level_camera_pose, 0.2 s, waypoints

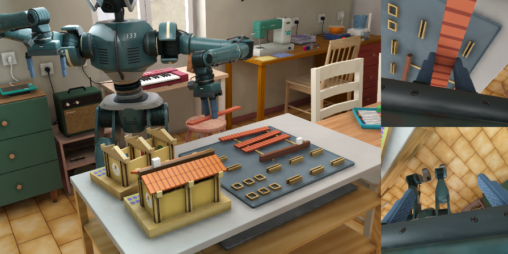R -548 362 1464, 0 100 0, -100 0 2, 110. L 57 523 1387, 13 98 -14, -63 19 76, 32. Base. Camera 718, -1 38 93, 100 4 0
R363590616500600500400500502110 L514631597513598486437519576032 B500500500

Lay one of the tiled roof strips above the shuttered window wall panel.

R363591616 L501628593516597484437522575000
